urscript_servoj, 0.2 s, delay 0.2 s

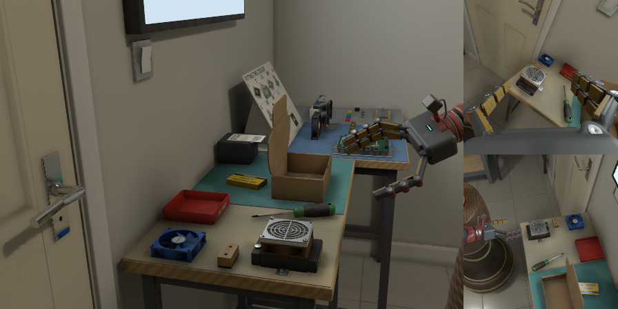R joints 57 8 41 127 87 65 -22, 400 -107 185, 74 51 -43, 66 -63 40, 132. Torso joints 247. Camera 104 754 506, 54 -78 -30, -83 -56 -3
servoj([0.9929, 0.1343, 0.7192, 2.2195, 1.5142, 1.1336, -0.3873])
rq_move(0)
set_torso([0.247])

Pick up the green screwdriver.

servoj([0.9681, 0.1526, 0.6804, 2.1969, 1.4922, 1.0910, -0.2920])
rq_move(77)
